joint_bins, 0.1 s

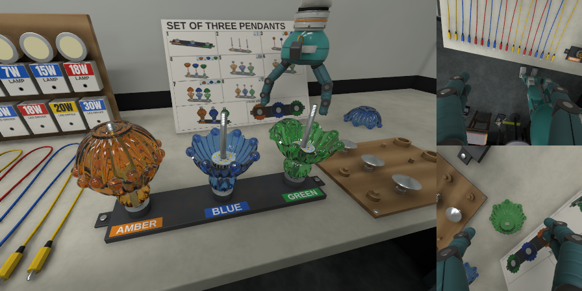R joints 89 67 -84 81 97 -76 -9, 539 -324 95, -1 0 -100, 75 66 -1, 116, tips 0 -67 146, 12 66 147, -12 66 147. L joints 11 125 10 117 -55 82 -55, 335 372 292, 0 0 -100, 7 -100 0, 126, tips 0 75 145, 12 -74 147, -12 -74 147. Torso joints 470. Base. Head -18 32. Camera 193 -27 242, 80 -26 -53, -31 -95 0

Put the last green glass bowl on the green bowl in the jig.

125 126 128 126 127 131 127 234 128 128 128 128 128 128 128 128 128 128 128 128 128 128 128 128 255 128 128 128 128 128 128 128 128 128 128 128 128 128 128 128
